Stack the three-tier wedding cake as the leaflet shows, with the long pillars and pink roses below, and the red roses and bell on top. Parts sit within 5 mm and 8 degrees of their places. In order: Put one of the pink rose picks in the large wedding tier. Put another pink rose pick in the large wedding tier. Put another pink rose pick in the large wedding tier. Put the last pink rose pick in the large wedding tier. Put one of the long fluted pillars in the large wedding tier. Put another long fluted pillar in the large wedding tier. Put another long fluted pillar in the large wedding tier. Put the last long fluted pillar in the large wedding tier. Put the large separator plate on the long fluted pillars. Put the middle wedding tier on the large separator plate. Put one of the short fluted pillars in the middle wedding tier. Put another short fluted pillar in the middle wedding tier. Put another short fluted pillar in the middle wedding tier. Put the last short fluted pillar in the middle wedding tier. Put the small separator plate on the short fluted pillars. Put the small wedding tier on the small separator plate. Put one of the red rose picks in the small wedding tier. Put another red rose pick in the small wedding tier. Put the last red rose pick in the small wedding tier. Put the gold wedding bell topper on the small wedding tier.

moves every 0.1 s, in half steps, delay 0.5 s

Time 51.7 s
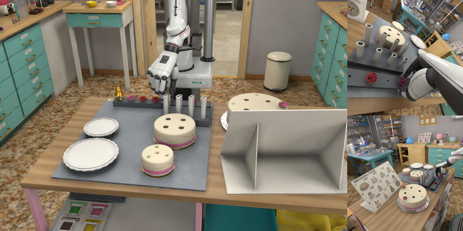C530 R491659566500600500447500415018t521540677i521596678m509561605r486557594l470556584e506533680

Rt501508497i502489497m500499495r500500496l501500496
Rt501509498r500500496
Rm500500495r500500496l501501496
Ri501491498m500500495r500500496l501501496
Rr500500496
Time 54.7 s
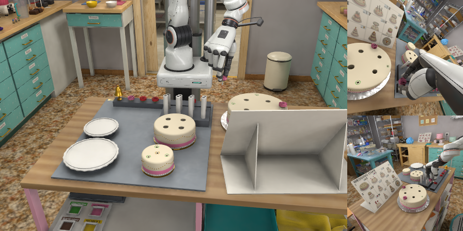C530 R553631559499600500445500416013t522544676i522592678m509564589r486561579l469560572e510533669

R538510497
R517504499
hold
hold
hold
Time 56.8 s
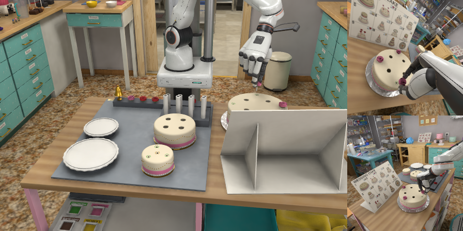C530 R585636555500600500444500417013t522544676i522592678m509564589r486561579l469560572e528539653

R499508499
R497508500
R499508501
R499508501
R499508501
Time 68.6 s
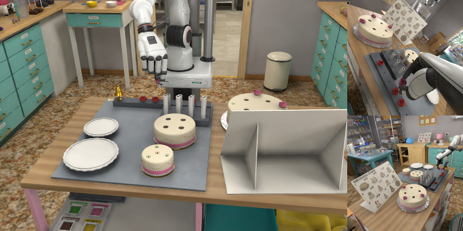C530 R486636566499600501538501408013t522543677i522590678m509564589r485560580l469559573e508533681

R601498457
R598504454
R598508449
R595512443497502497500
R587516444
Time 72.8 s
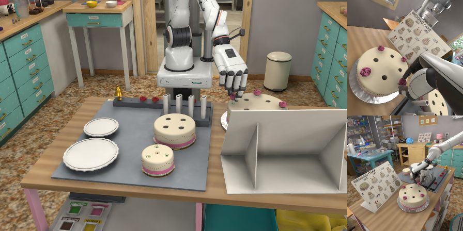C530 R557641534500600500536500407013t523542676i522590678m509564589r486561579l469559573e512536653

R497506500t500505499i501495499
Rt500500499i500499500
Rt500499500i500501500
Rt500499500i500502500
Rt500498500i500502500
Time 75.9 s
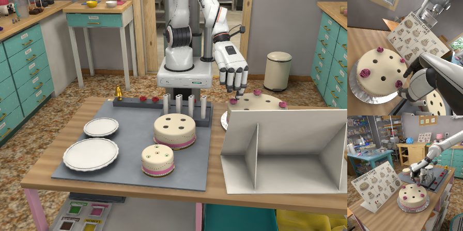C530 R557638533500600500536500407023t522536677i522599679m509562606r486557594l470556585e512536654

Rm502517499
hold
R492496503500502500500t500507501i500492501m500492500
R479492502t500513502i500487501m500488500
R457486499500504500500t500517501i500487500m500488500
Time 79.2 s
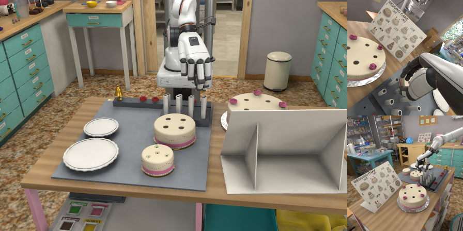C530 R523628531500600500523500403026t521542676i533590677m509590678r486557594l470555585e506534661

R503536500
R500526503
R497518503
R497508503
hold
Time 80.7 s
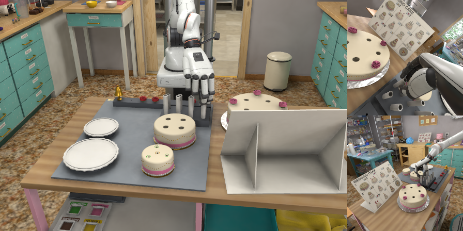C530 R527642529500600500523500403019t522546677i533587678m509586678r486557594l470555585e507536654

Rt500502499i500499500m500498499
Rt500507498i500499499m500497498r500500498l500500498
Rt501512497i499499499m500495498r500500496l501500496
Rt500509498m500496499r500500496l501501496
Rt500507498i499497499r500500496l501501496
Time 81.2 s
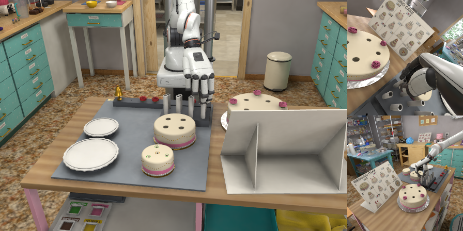C530 R527642529500600500523500403009t522550677i534581678m509579679r486557594l470555585e507536654

Rm499495498r500500496l501501496
Rr500500496
Rr500501496l500501497
R500496503m500496498r500501496l500501497
R499486501
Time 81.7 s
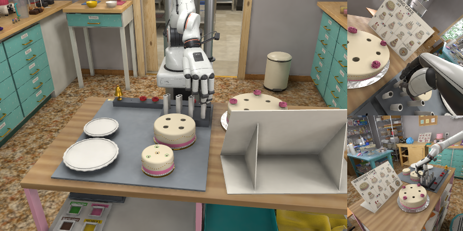C530 R527642529500600500523500403007t522552677i533582678m509579679r486557590l470556581e507536654

R499474501r499501497l500501497
R499458501
R501442501r499502498l500501498
R509422502
R520410505t500508498i500496499r500502498l500501499
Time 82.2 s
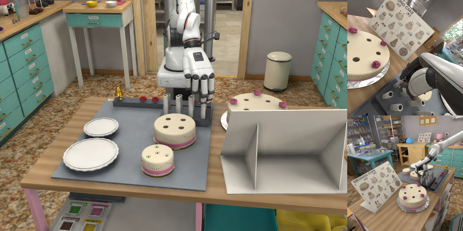C530 R527642529500600500523500403007t522551677i533581678m509578678r486558584l470557576e507536654

R540410507r500502498
R561422510t500509497m500495498
R580440513500502500500t500510497i499496498
R590458514
R596476517
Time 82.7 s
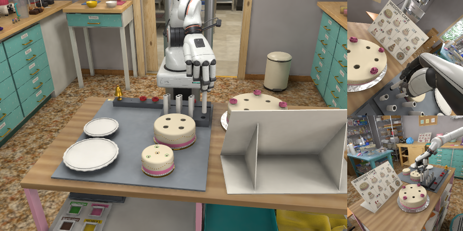C530 R529626529500600500523500403007t522551677i533581678m509578678r486559581l469559573e507535658

R598494517501502499500
R597510515
R596522517
R596526517500500500500
R593528517500502500500
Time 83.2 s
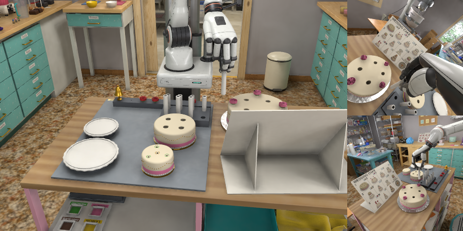C530 R549610532500600499522499402007t522552676i534581677m509578678r486561579l469559572e509534662

R588526516
R577520514
R554514512500500497500
R533510508
R514502505
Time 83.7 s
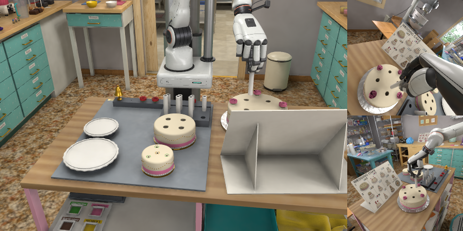C530 R576614536499600500520500402007t522552676i534581677m509578678r486561579l469559572e515535658

Rt499506498i499497499m499496498
hold
hold
Rt500507498m500496498
hold
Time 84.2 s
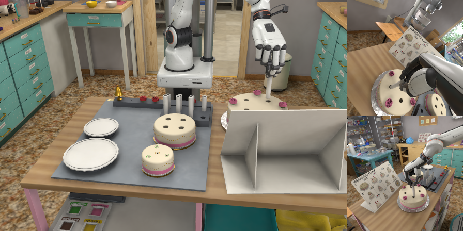C530 R592619539500600500519501402007t522552676i534581677m509578678r486561579l469559572e521537653

hold
R499500501
R500502500499500501500
R501506499499500504500
R503506497499500504500
R501508499
R500508500499500501500
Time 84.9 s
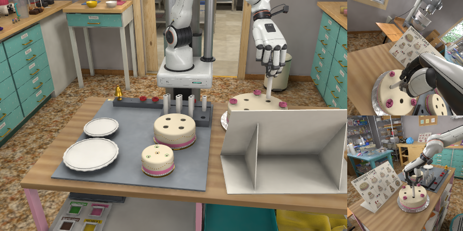C530 R592619539500600500519500402007t522551676i534581677m509578678r486561579l469559572e521537653

R499508501
R499508501
R499508501
R499510501
R497506503
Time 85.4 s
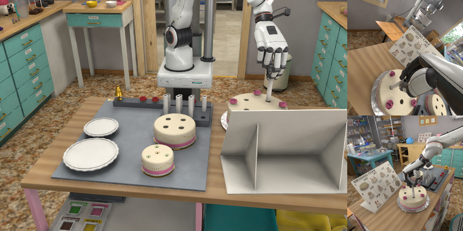C530 R593622538497600500519500402007t522551676i534581677m509578678r486561579l469559572e523538651

R497502503
hold
hold
R499514501
R499532501
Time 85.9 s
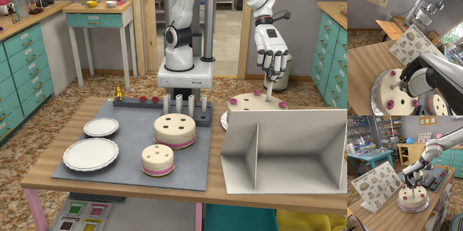C530 R593625537497600499519500402007t522551676i534581677m509578678r486561579l469559572e523538651

R499552501
R500560503
R499554504t500508498
R497538503t500506498
R499516501t500502500i500499500m500499500
R499504501t500499500i500501500m500501500
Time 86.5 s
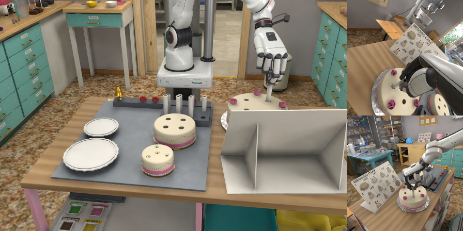C530 R593628537497600499519500402007t522551676i534581677m509578678r486561579l469559572e524539650

Rt500499500i500502500
Rt500498500i500502500m500502500
Rt500498500i500503500m500503500
Rt500495500i500505500m500507500r500499502l500499502
Rt500496500m500508500
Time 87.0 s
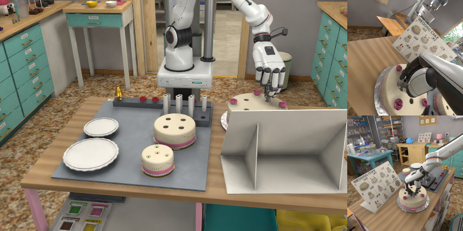C530 R593641537497600500519500402007t522551676i534581678m509578678r486561579l469559572e526540647

Rr500497508l501497507
Rm500502500r500498506l501499504
Rl501498507
Rr500500503l501499506
Rr500500503
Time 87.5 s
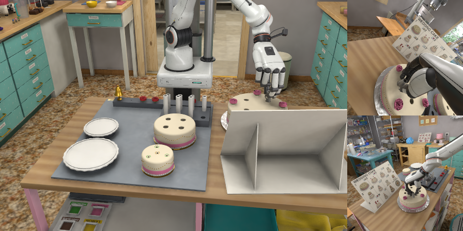C530 R593641538497600499519500402015t521548677i534585678m509583678r486561580l469559573e526540647

Rr500500503
Rr500500503l501500501
R497496503r500500503
R497490503
R499482501r500499502
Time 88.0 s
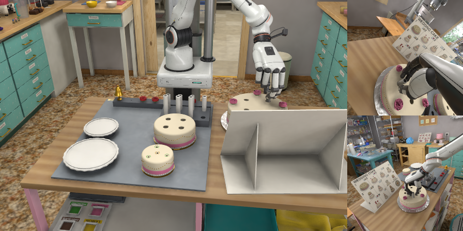C530 R593641538497600499519500402022t521545677i534588678m509588678r486558588l469556581e526540647

R499468501
R496460502t500497500i500503501m500503500
R486462501
R473470500
R448480498501502499500i500501500
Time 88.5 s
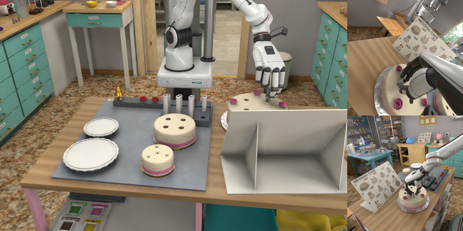C530 R593640538497600499519500402022t521545677i534588678m509588678r486558593l470556584e526540648

R423490498
R405496497
R398494496500502500500
R394494495
R394494495500502500500
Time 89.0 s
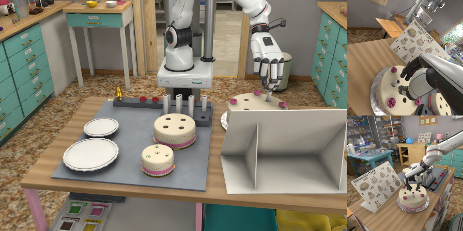C530 R589631537497600499519500402028t521542677i534591679m509591678r486557594l470556584e523538650

R398494496501502499500
R395494496
R395496496500502500500
R395494496
R395494496500502500500
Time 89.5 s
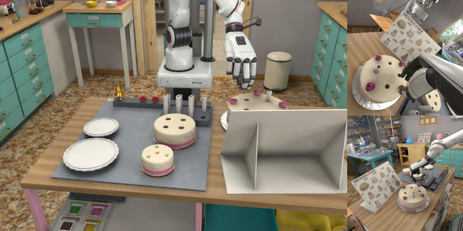C530 R563630536498600499518500402028t521542677i534591678m509591678r486557594l470556584e514535657

R398494496500504500500
R402496497
R412496498
R435498497
R457498499
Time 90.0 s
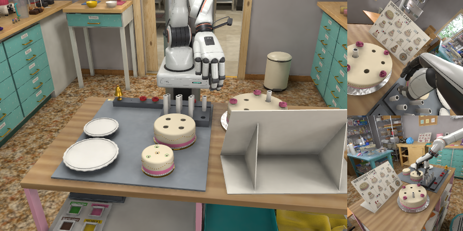C530 R535629534500600500517500401028t521542677i534591678m509591678r486557594l470556584e508534663

R480498501501502501500
hold
hold
hold
hold
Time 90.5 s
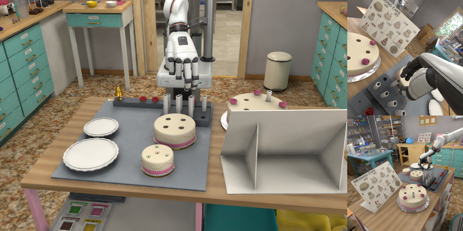C530 R512628533501600500515499401028t521542677i534591678m509591678r486557594l470556584e505534664

hold
hold
hold
R506508497
R512518492
R518530489
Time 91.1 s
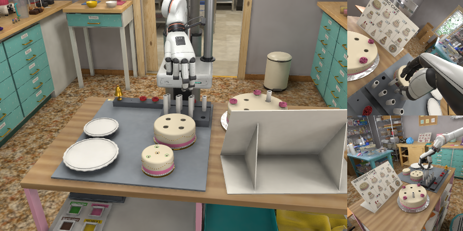C530 R511628533500600500514500401028t521542677i534591678m509591678r486557594l470556584e505534664

R517538491
R511542497
R503536500
R499528501
R499520501
R499510501
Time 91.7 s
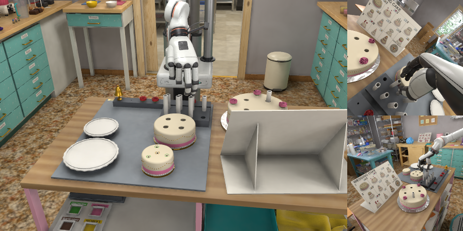C530 R514633531500600501514501401028t521542677i534591678m509591678r486557594l470556584e505534661

hold
hold
Rt500503500i500496500m500496500
Rt500505500i500494500m500494500
Rt500505500i500494500m500494500
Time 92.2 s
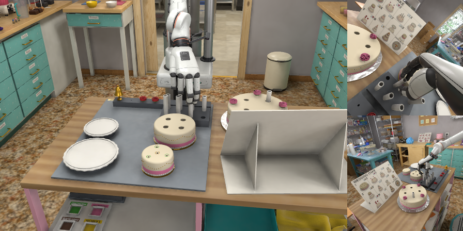C530 R515642530500600500514500401028t521542677i534591678m509591678r486557594l470556584e505535656

Rt500505500i500493500m500494500
Rt500504500i500494500m500494500
Rt500504500i500493499m500494499
Rt500505500i500493499m500494499
Rt500500499i500498500m500494500
Rt500504498i499499499m500499499
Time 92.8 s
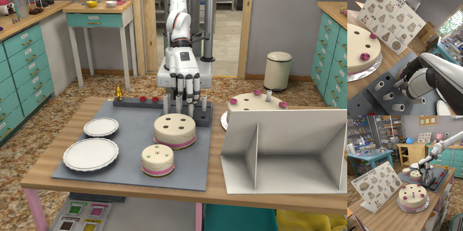C530 R515642530500600500514500401018t521546677i534586678m509586678r486557594l470556584e505535656

Rt501508497i499498498m500498498r500501497l500500498
Rt501510498i499497499r500500496l501500496
Rt500508498r500500496
Ri499496499r500500496l501501496
Rt500506498r500500496l501501496
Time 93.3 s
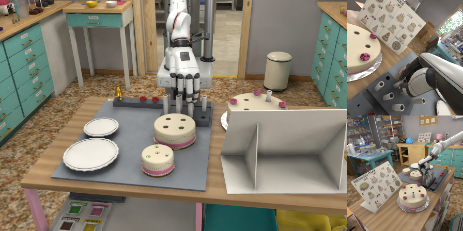C530 R515642530500600500514500401008t521549677i534578679m509578679r486557594l470556584e505535656

Rr500500496
R500496503r500501496l500501497
R500488503t501507498m500496498r499501496l500501497
R499476501r499501496l500501497
R499460501r499501497l500501497
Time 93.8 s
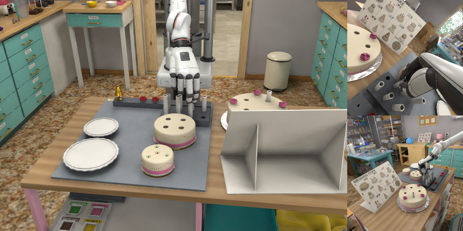C530 R515642530500600500514500401007t521551676i534579678m509579678r486557589l470556580e505535656

R501446501t501508498
R513434501i499496499r500502498l500501498
R528430496l500501499
R558440490t501508498i499495498r500502499
R583454486t501509498m499496498r499502499
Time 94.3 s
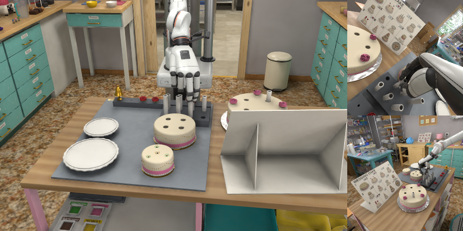C530 R515640530500600500514500401007t521550676i534579678m509579678r486558583l470558575e505535657

R596464484500502500500
R600464483
R603468485
R603474485
R604482484499502499500
